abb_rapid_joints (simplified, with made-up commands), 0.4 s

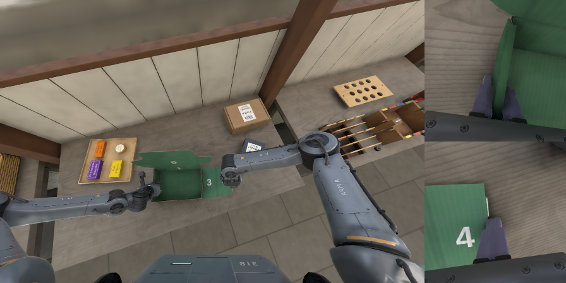R joints 68 17 -120 102 -68 -35 -12, 311 -113 17, 10 -15 -98, 17 -97 17, 0. L joints 62 66 -133 122 2 -52 -72, 285 306 28, 40 3 -92, 6 -100 0, 14. Torso joints 774. Base. Head 0 69. Camera 216 0 841, 36 0 -93, 0 -100 0
T_ROB_R: MoveAbsJ [67.6,16.6,-119.6,102.0,-68.3,-34.6,-11.9], v10, fine, tool0;
T_ROB_R: g_MoveTo 0.0;
T_ROB_L: MoveAbsJ [62.3,65.8,-133.3,121.7,2.2,-51.7,-72.2], v10, fine, tool0;
T_ROB_L: g_MoveTo 14.0;
Set_torso [774.3];
Set_base [0.0,0.0,0.0];
Set_head [0.0,68.8];

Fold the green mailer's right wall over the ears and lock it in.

T_ROB_R: MoveAbsJ [66.8,13.9,-123.7,110.0,-73.0,-54.9,3.9], v80, fine, tool0;
T_ROB_R: g_MoveTo 0.3;
T_ROB_L: MoveAbsJ [62.1,65.6,-133.3,121.7,2.9,-51.9,-72.4], v10, fine, tool0;
T_ROB_L: g_MoveTo 11.0;
Set_base [0.0,-0.1,0.0];
